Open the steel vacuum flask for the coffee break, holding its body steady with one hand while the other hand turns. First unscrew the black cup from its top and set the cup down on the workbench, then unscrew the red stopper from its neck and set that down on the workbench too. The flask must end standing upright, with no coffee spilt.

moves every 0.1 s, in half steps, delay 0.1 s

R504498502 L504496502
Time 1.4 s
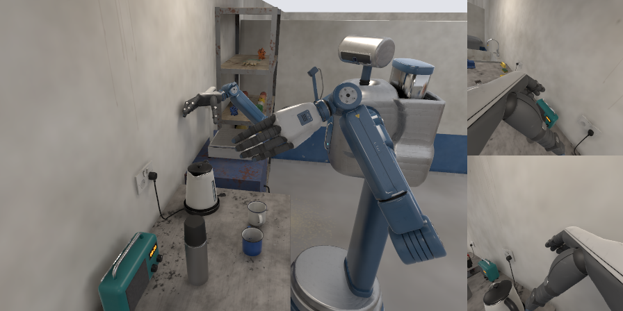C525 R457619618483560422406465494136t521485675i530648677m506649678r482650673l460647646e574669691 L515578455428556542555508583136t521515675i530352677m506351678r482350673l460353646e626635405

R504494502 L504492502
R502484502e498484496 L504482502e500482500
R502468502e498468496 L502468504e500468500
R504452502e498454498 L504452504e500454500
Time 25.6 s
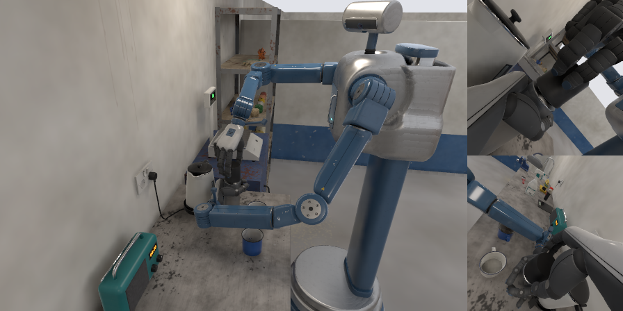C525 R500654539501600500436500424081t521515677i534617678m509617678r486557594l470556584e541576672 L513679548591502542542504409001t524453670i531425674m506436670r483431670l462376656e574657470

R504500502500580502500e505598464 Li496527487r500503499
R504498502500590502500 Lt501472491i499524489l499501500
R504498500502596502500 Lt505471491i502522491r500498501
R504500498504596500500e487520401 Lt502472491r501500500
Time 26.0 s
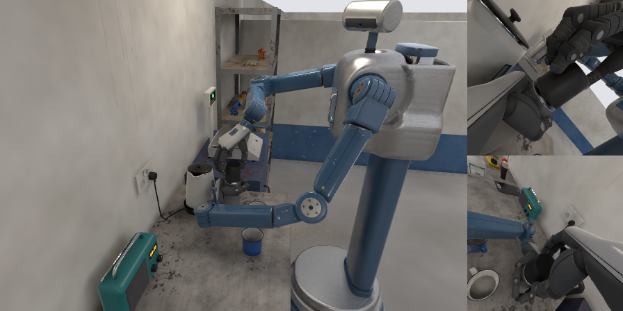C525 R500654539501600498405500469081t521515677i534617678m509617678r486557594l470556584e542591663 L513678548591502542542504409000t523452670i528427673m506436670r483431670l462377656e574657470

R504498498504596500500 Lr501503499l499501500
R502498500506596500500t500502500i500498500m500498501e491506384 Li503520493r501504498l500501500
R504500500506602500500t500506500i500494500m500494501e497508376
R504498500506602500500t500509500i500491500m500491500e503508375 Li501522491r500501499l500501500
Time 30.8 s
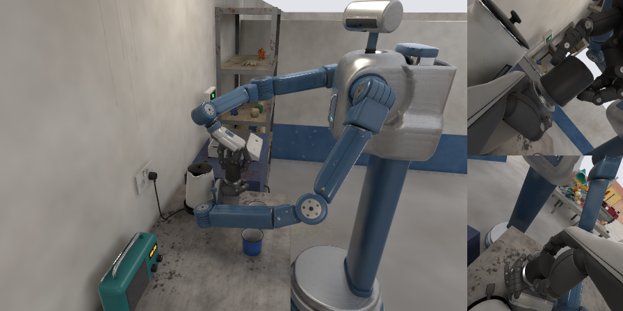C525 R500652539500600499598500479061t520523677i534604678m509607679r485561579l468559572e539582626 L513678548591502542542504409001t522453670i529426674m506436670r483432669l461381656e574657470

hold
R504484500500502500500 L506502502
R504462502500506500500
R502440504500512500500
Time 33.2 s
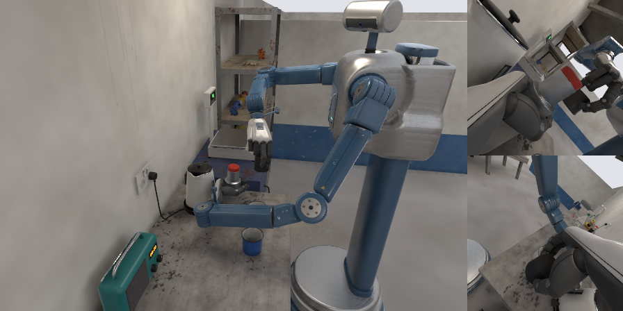C525 R536658564501600500505500400061t520523677i534604678m509607678r485561579l468559572e554583700 L513678548591503542542504409001t521454670i530427673m506436670r484432670l463380656e574657470

R504568502498542502500
R502570502500542502500 Li496525488l500501500
R504570502500540502500
R504570502500540502500e522574502
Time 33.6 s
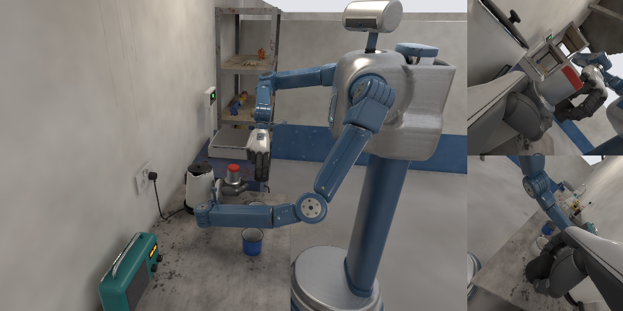C525 R537672564501600500476500403061t520523677i534604678m509607678r485561579l468559572e557593702 L513678548591503542542504409000t522453670i530428673m506436670r483432669l462381656e574657470

R502570502500540502500e526580498 Lt502472492i498522491
R502570502500540502500e530586494
R502572502500540502500e533590492 Li499521492
R502572502500536504500e535588487 Li501521492l499501500
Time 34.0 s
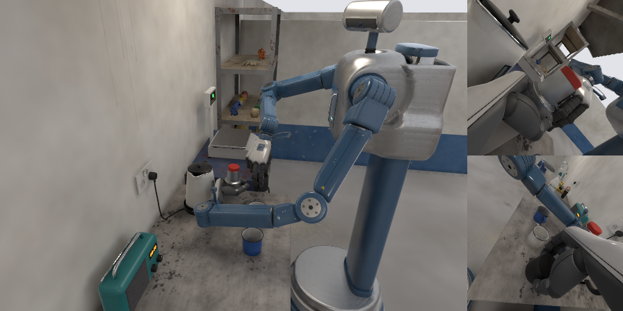C525 R537688565502600500447501415061t520523677i534604678m509607678r485561579l468559572e563610701 L513678548591503542541505409001t521454670i527426674m506436670r483433669l462381656e574657470

R502568502500530504500e533578486
R502558502500522504500e527558486 Li500523490
R502544502500514502500
R502530502 Li498525489l500501500
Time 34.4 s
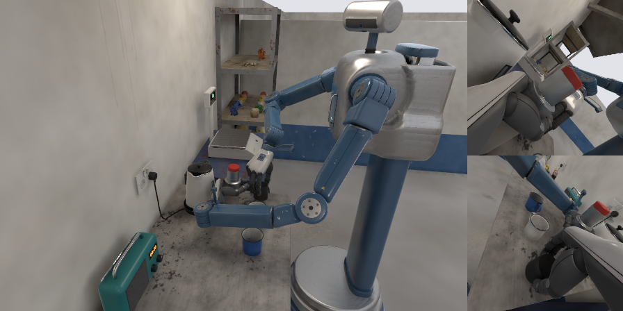C525 R537698564501600499436500423061t520523677i534604678m509607678r485561579l468559572e569622699 L513678548591503542542504409001t521454670i531427673m506436670r483432669l461382656e574657470

R502522500
R502514502
R500506502
Ll501500500
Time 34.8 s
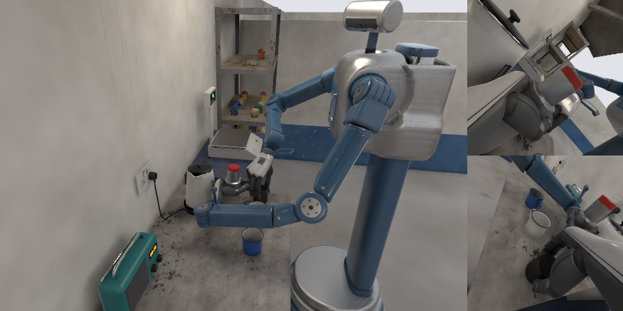C525 R537701564500600500436500423061t520523677i534604678m509607678r485561579l468559572e570624698 L513678548591503542542504409001t521454670i530427674m506436670r483432669l461383656e574657470

hold
hold
R502502504500500502500
R502500504t501522497i499489498m500488497
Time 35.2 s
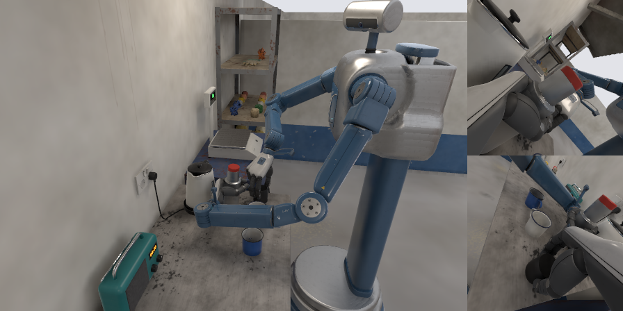C525 R537701564500600500436500424061t520523677i534604678m509607679r485561579l468559572e569624698 L513678548591502542542504409001t521454670i530427674m506436670r483432669l462383656e574657470

Rt500507499i500496499m500496499
Rt500499500i500501500m500501500
hold
Ri500501500m500501500
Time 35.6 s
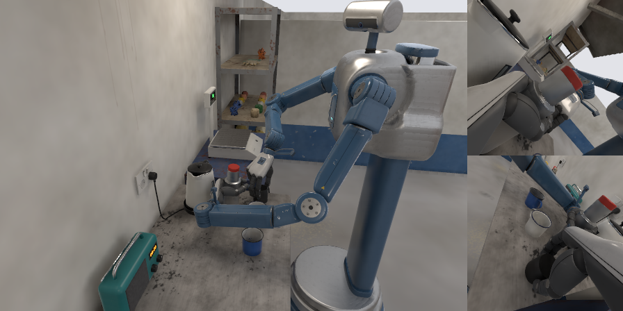C525 R537702564500600500436500423065t520521677i534606678m509609679r485561579l468559572e570624698 L513678548591502542542504409001t521454670i530427674m506436670r483432669l462383656e574657470

Rt500499500
Rt500497500i500503500m500503500 Ll502500500
R502498500t500495500i499508500m500507500r500498503l501498503
Rt501497500m500505499r500499505l501498504
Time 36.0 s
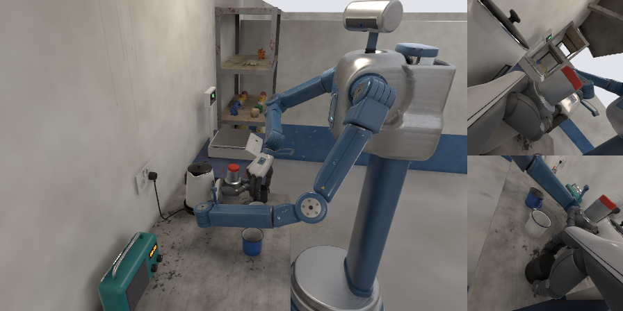C525 R537702564500600500436500423072t520518677i534610678m509612679r485560580l469559572e570625698 L513678548591502542542504409001t521454670i530427674m506436670r483432669l463382656e574657470

Rt501500500i500504500m500502499r501496507l501497508
R502494502t501501500i500502500m500501500r500498509l500499506
R502480502500502500500t501497500i500504500m500504500l501499503
R502460502500504500500t500494500i500507500m500507500r500501505l501500502
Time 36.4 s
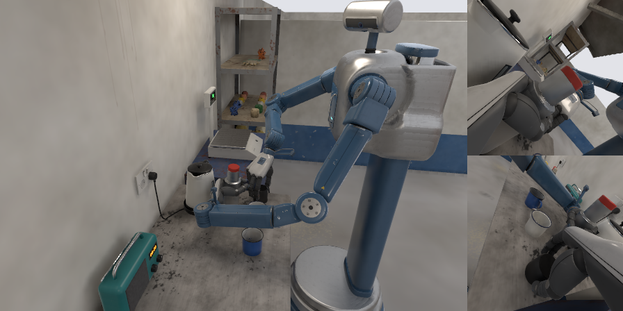C525 R537700564500600500435500424078t521517677i533616678m509616678r486557590l469556580e570624698 L513678548591502542542504409001t521454670i530427674m506436670r483432669l464382656e574657470

R502434502500508500500t500495500r500500503l501500502
R502414502500512500500t500499500i500501500m500501500l501500502e478466502
R502406500500520500500i500499500l501500503
R504412500500530500500t500502500r500500501
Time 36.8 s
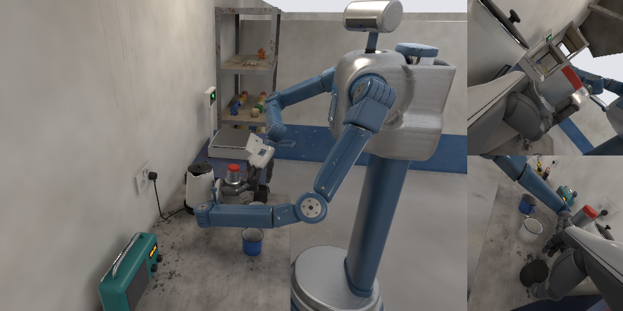C525 R536685565500600499429499430085t521513677i533620678m509620678r486557593l470556583e567619699 L513678548591502542542504409001t521454670i530427674m506436670r483432669l464382656e574657470

R504420500502536500500t500503500m500499500
R504428502502538500500t501508500i500497500m500497500r500501498l500500499e477494466
R502432500502540500500t500501500i500498500m500498500r500501500l500500501e473492460 Lt504471492r501502499
R504432500502540500500t500508500i500496500m500495500r500500499l500500499e471494456
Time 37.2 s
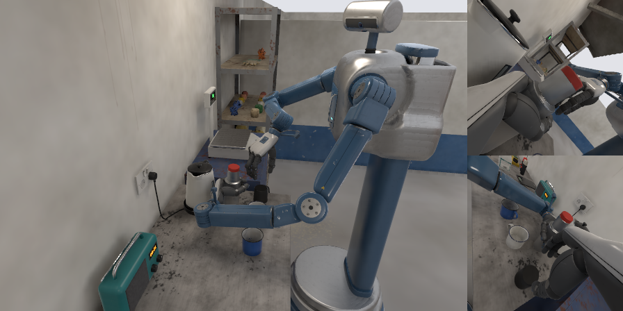C525 R537670565500600499413499451078t522518677i533618678m509618678r486558593l470556584e563619693 L513678548591502542542504409001t522454670i530427674m506436670r484432669l464382656e574657470

R504432500502540500500t500499500i500498500m500498500r500500501l501500501e470496450
R504430500502540500500t499500500i500499500e468492446 Lt503471491r500501500
R502430500502540500500t500498500i500499500m500499500r500500501
R502432500504538498500t500501500m500498500e465484438
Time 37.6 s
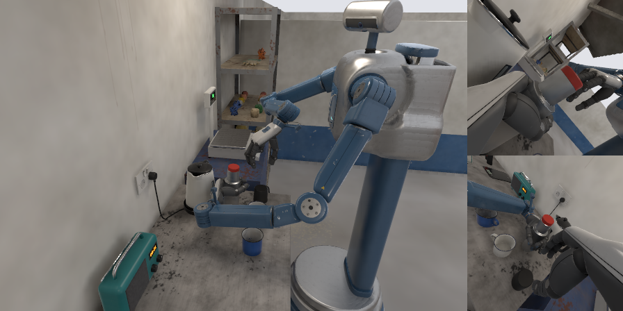C525 R537657564500600498403499478075t521519677i533616678m509615678r486557594l470556584e558618683 L513678548591502542542504409001t522454670i530426674m506436670r484432669l464382656e574657470

R500434498504538498500t500502500e453456439
R496438494504540500500t501510499i500495499m500495499r500500497l500500498e444426442
R489446491502540500500t500501500i500497500m500499500r500499500l500499500e446412442
R481452483502540500500t500505500i500497500m500497500r500500499l500500499e449408440
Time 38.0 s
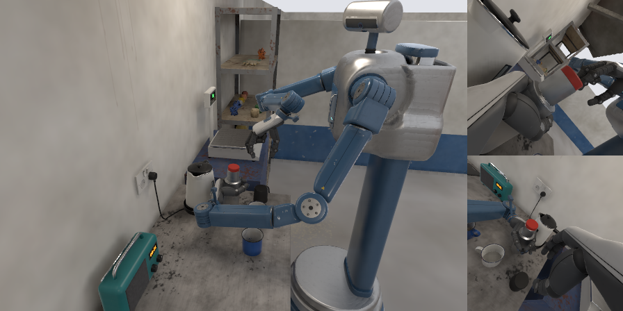C525 R535645563500600499400500505065t522525676i533612678m509611678r486557592l470555583e549607672 L513678548591502542542504409001t522454670i530426674m506436670r484431669l464382656e574657470

R468462478502540500500t500496500i501500500m500501500r500500501l500500501e455408437
R460470471502540500500e459406435
R451482465502540500500i500501500e467412430
R445488460502538500500e473420430
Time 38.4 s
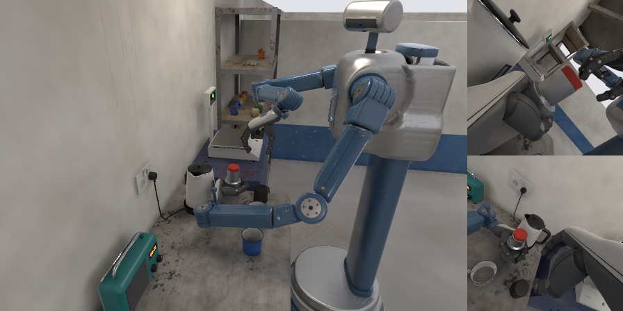C525 R526639557500600499407500537069t522521676i534612678m509612678r486557593l469555584e540589659 L513678548591502542542504409001t522454670i530426674m506436670r484431669l464382656e574657470

R439494456502538500500e480430423
R434498453500540500500e484430423
R432500453500540502500e490430415
R432500455500538502500e496452416
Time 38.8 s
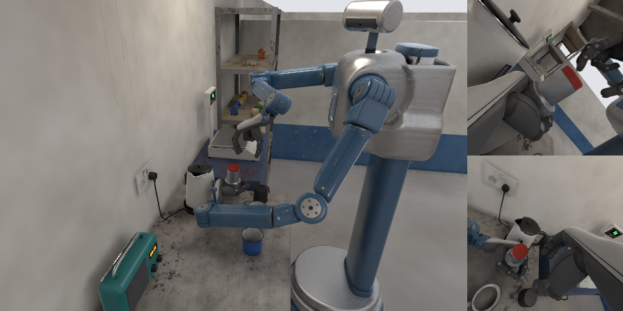C525 R514639548501600500419501558070t522521676i534612678m509612678r486557593l469555584e537575643 L513678548591502542542504409001t522454670i530426674m506436670r484431669l464382656e574657470

R439498458498534502500e500480424 Le495500508
R449500464498530502500e503498436
R464500475498522502500e504502446
R475498484498516502500e503490464
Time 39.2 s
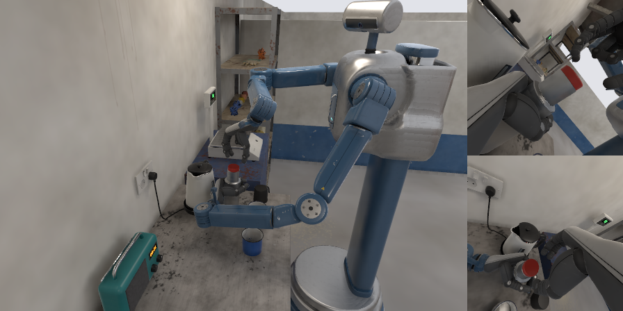C525 R502639540501600500434501575070t522521676i534612678m509612678r486557593l469555584e538572629 L513678548591502542542504409001t522454670i530427674m506436670r484431669l464382656e574657470

R489498493
hold
hold
R502498502500500502500
